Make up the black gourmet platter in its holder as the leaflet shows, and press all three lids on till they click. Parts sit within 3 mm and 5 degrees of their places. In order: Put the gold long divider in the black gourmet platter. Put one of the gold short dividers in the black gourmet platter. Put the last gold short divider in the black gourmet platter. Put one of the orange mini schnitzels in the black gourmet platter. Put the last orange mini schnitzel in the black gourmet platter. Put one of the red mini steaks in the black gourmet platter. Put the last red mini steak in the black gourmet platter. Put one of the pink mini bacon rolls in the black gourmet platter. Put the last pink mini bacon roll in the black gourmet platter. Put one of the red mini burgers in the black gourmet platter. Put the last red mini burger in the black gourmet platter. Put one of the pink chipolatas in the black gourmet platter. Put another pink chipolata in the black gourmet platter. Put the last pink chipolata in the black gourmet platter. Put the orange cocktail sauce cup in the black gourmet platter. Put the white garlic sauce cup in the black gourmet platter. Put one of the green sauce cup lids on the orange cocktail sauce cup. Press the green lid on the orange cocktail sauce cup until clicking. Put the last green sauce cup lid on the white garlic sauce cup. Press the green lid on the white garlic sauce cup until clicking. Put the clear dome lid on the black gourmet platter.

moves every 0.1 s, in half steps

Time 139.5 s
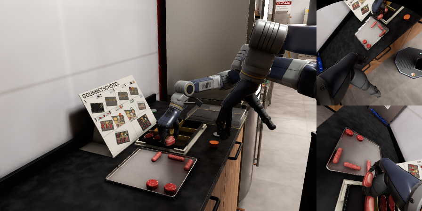C518 R509625499500600500428500430032t515514624i515577625m506544569r490541561l479540555e584577570 L556571404532593481579463452096t515512623i521394624m504394625r487393622l472396602e576537466

R560498565500452498500
R549500554500460498500
R534500539500470498500
R522500524500480500500
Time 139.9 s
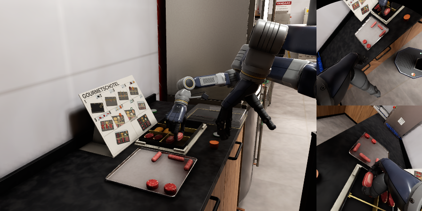C518 R520625511500600499453499412032t515514624i515577625m506544569r490541561l479540555e596575574 L556571404532593481579463452096t515512623i521394624m504394625r487393622l472396602e576537466

R511500513
hold
R502498500502500498500
hold
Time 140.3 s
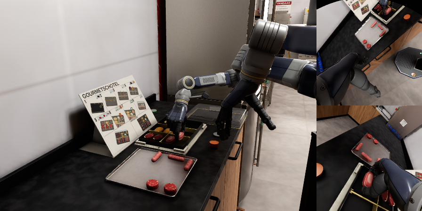C518 R521625513500600500457500410032t515514624i515577625m506544569r490541561l479540555e597575574 L556571404532593480579463452096t515512623i521394624m504394625r487393622l472396602e576537466

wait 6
R502498496
hold
hold
hold
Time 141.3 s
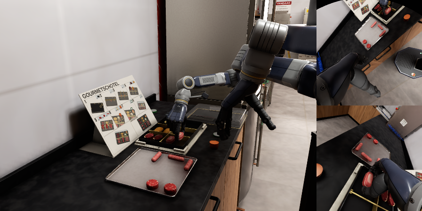C518 R521625513500600500457500410032t515514624i515577625m506544569r490541561l479540555e597574574 L556571404532593480579463452096t515512623i521394624m504394625r487393622l472396602e576537466

R506506495
R508516495500502500500
R506520497e506506497
R502522498e504506498
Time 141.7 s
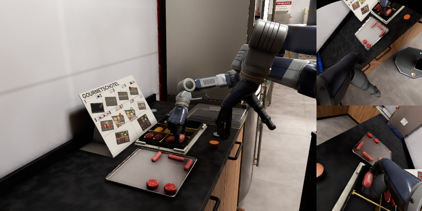C518 R522628512501600500456500410032t515514624i515577625m506544569r490541561l479540555e598576573 L556571404532593481579463452096t515512623i521394624m504394625r487393622l472396602e576537466

R502520498e502508496
R502516498e502510496
R502508500e502506498
hold
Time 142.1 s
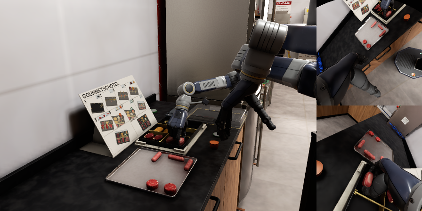C518 R522632512501600500456500410032t515514624i515577625m506544569r490541561l479540555e598577572 L556571404532593480579463452096t515512623i521394624m504394625r487393622l472396602e576537466

R502498498
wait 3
Rt500501500i500499500
Rt500499500i500501500
Rt500498500i500502500
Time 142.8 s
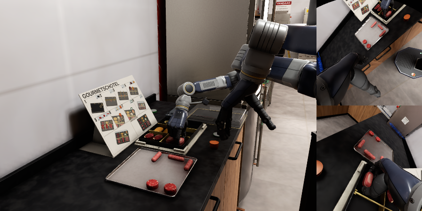C518 R521632512501600500456500410033t515513624i515578625m506544569r490541561l479540555e598577572 L556571404532593480579463452096t515512623i521394624m504394625r487393622l472396602e576537466

Rt500496500i500504500
Rt500495500i500504500
Ri500505500m500500502r500500502l500500502
Rt500499500i500504500m500500504r500499503l500499502
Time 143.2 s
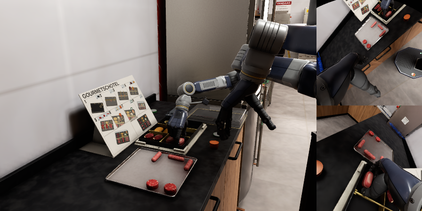C518 R521632512501600500456500410040t515508624i515582625m506544569r490541562l479540556e598577572 L556571404532593480579463452096t515512623i521394624m504394625r487393622l472396602e576537466

Ri500504500m500500504r500499503l500499503
Ri500504500m500500503l500500502
Rr500500502l500500502
Ri500504500
R502498496
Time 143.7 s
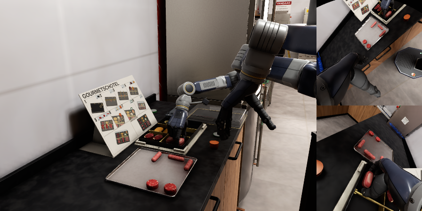C518 R522632512500600500456500410040t515509624i515584625m506544574r490540566l478539559e598577572 L556571404532593480579463452096t515512623i521394624m504394625r487393622l472396602e576537466

R502486496
R502474496i501504500
R501464494500502500500
R499460488
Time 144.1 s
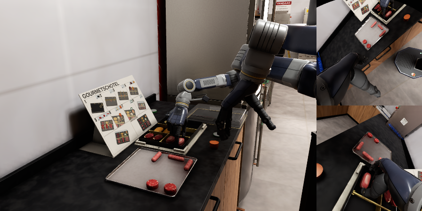C518 R521628512500600500456500410042t515509624i515587625m506544574r490540566l478539560e598576573 L556571404532593480579463452096t515512623i521394624m504394625r487393622l472396602e576537466

R495472466i500498500e472484502
R489490443500502500500e455492496
R483498419i499498500e437502485
R479500401500502502500e424504477
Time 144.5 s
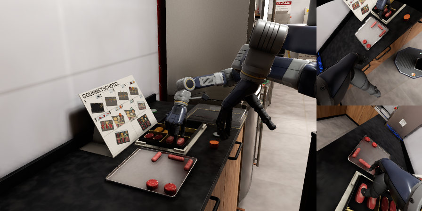C518 R519623503501600500454500411042t515509624i516586625m506544574r490540566l478539560e588574572 L556571404532593480579463452096t515512623i521394624m504394625r487393622l472396602e576537466

R477498394500504502500e415504467
R477498394e414506457
R479498393500504502500e415506449
R479498393e417504443
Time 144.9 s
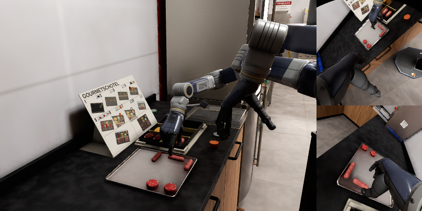C518 R513623480500600500452500412041t515509624i515586625m506544574r490540566l478539560e569575563 L556571404532593480579463452096t515512623i521394624m504394625r487393622l472396602e576537466

R477500396498504500500e420504435
R477500396498504500500e426502428
R477498396500504502500
R479498399
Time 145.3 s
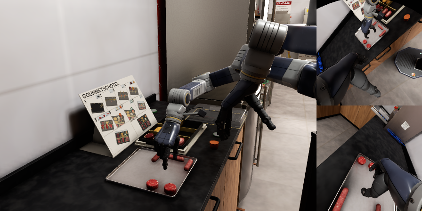C518 R507624454501600500450500414041t515509624i515586625m506544574r490540566l478539560e551575547 L556571404532593480579463452096t515512623i521394624m504394625r487393622l472396602e576537466

R482498411500502502500
R486498429498504502500
R490498451e476494458
R495498470
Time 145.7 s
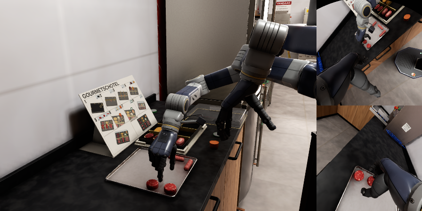C518 R503624437500600500448500415041t515509624i515586625m506544574r490540566l478539560e543574534 L556571403532593481579463452096t515512623i521394624m504394625r487393622l472396602e576537466

R499500486
hold
hold
R502498500
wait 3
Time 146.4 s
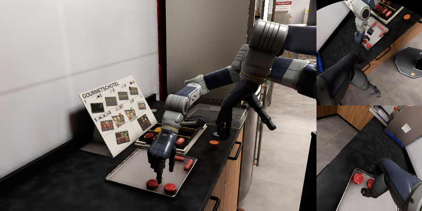C518 R503624436500600499448499415041t515509624i515586625m506544574r490540566l478539560e542574532 L556571404532593481579463452096t515512623i521394624m504394625r487393622l472396602e576537466

hold
R502500502
hold
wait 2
R510512495t500505500i500495500
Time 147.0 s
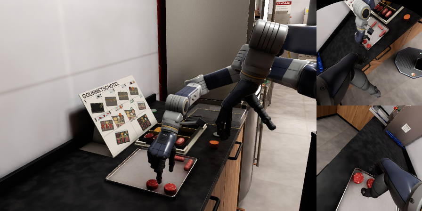C518 R502624436500600499448499415041t515509624i515586625m506544574r490540566l478539560e542574532 L556571404532593481579463452096t515512623i521394624m504394625r487393622l472396602e576537466

R517524490502500500500
R521530488t500505500i500495500
R519530490t500501500
R514524495t500503500i500496500m500500498r500500498l501500498
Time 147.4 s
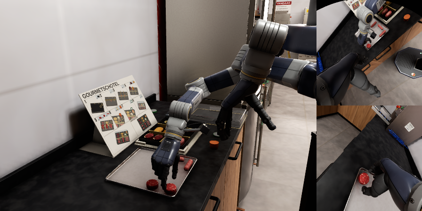C518 R506630434500600500448500415033t515514624i515580625m506544574r490540566l478539560e543578531 L556571404532593481579463452096t515512623i521394624m504394625r487393622l472396602e576537466

R508516501t500500501i500499500m500500501r499500500l501500500
R504516504t500504500i500495500m500500499r500500499l500500499
R502516500t500501500i501500500m500500501r500500501l500500501
R502510500i500501500
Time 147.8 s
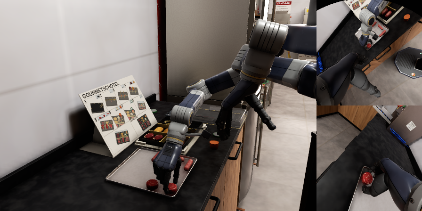C518 R507634434500600500448500415029t515516624i515577625m506544573r490540565l479539559e545580531 L556571404532593481579463452096t515512623i521394624m504394625r487393622l472396602e576537466

Rt500499500m500500501
R502500500
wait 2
Rt500504500i500496500
Rt500505500i500495500
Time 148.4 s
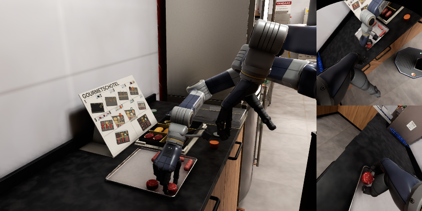C518 R507635434500600500448500415031t515516624i515578625m506544574r490540566l479539560e545580531 L556571404532593481579463452096t515512623i521394624m504394625r487393622l472396602e576537466

Rt500505500i500495500
Rt500504500i500495500
Rt500504500i500495500
Rt500501500i500499500
R502498500t500502499i500497499m500500499r500500499l500500499
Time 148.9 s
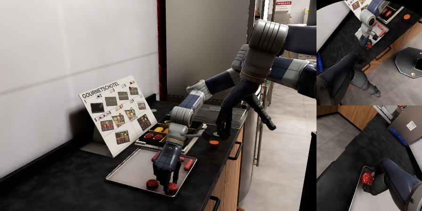C518 R507634434500600500448500415023t515521625i515573626m506544574r490540566l479539560e545580531 L556571404532593481579463452096t515512623i521394624m504394625r487393622l472396602e576537466

R502488500m500500497r500500498l500500498e494488501
R502474498t500504499i500495499r500500497l500500497
R502458500m500500497
R505448506r500501498
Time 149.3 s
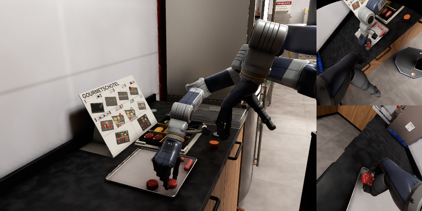C518 R507629434500600500448500415022t515521624i515572625m506544571r490540563l478539557e543577531 L556571404532593481579463452096t515512623i521394624m504394625r487393622l472396602e576537466

R506456528i501497500l501501499
R508470549500498500500m500500499e516486547
R511486575e532492566
R514496593500498500500e547498578
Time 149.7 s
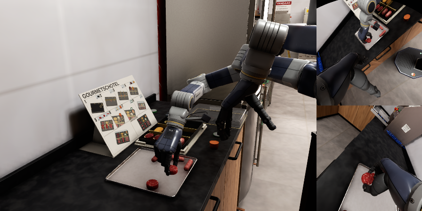C518 R508622445499600500449500414022t515521624i515572625m506544569r490541562l479540556e547574541 L556571403532593481579463452096t515512623i521394624m504394625r487393622l472396602e576537466

R517498601
R517498603502496500500
R517500603502496498500
R515500603e572492564
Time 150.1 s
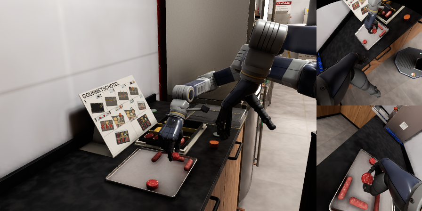C518 R511622465499600500450500413021t515522624i515572625m506544569r490541562l479540556e562575558 L556571404532593481579463452096t515512623i521394624m504394625r487393622l472396602e576537466

R515500603500498500500e575490558
R515500603500496500500e576492548
R515498601e576494540
R515498603502498498500e573494532
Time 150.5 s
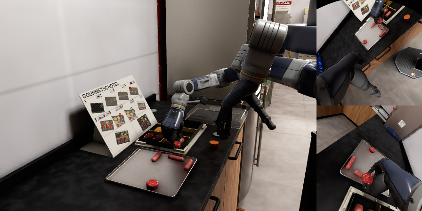C518 R515622492499600500452499412021t515522624i515572625m506544569r490541562l479540556e581573570 L556571404532593481579463452096t515512623i521394624m504394625r487393622l472396602e576537466

R515500603e571494526
R515498603502498500500e566494520
R515498601502496500500e562496515
R515498601e553496509
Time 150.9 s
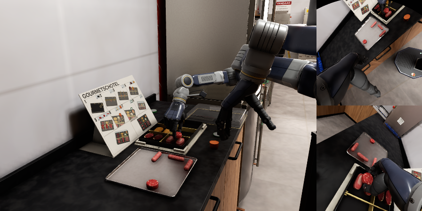C518 R518622512500600500453500412021t515522624i515572625m506544569r490541562l479540556e596573574 L556571404532593481579463452096t515512623i521394624m504394625r487393622l472396602e576537466

R514500597e545494506
R514500591500498500500e535494505
R513500575e522494504
R509502557502498500500
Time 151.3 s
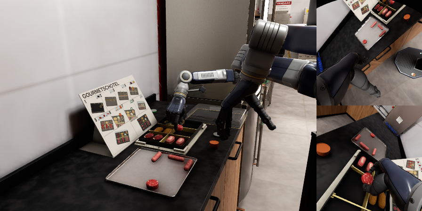C518 R521623534499600500454499411021t515522624i515572625m506544569r490541562l479540556e605572575 L556571404532593480579463452096t515512623i521394624m504394625r487393622l472396602e576537466

R505510534t501503500
R503516514
R504512504
hold
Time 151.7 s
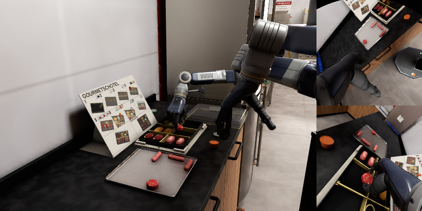C518 R522626541500600500455500411021t516522624i515572625m506544569r490541562l479540556e606573575 L556571404532593480579463452096t515512623i521394624m504394625r487393622l472396602e575537466

hold
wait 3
R502498496
hold
hold
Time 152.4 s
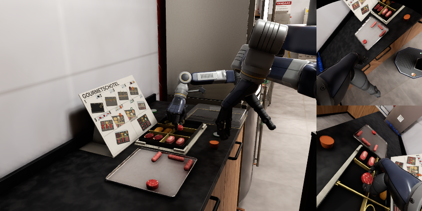C518 R522626540500600501455500411021t516522624i515572625m506544569r490541562l479540556e606573575 L556571404532593480579463452096t515512623i521394624m504394625r487393622l472396602e575537466

hold
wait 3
R502506498
R500516498
R500520496
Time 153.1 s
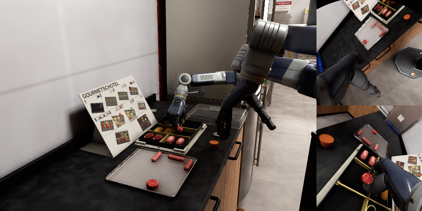C518 R521628540500600501455500411021t516522624i515572625m506544569r490541562l479540556e606574575 L556571404532593480579463452096t515512623i521394624m504394625r487393622l472396602e575537466

R502520496
R502518498
R502514500
R502508498
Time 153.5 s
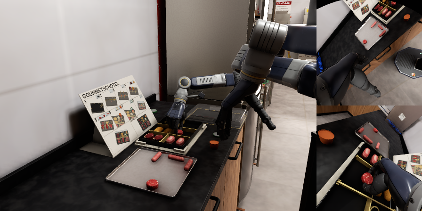C518 R521632540500600501455500411021t516522624i515572625m506544569r490541562l479540556e606576574 L556571404532593480579463452096t515512623i521394624m504394625r487393622l472396602e575537466

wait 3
Rt500501500i500498500
Rt500499500i500499500
Rt500498500i500502500
Rt500497500i500503500
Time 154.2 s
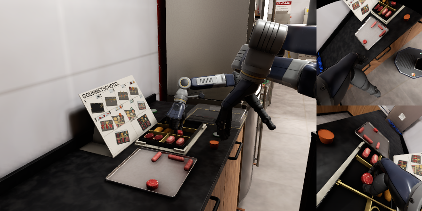C518 R521632540500600501455500411023t515521624i515573625m506544569r490541562l479540556e606576573 L556571404532593480579463452096t515512623i521394624m504394625r487393622l472396602e575537466

Rt500496500i500505500
Rm500500501r500500501l500500501
Rt500497500i500503500m500500503r500500502l500500502
Rm500500504l500499502
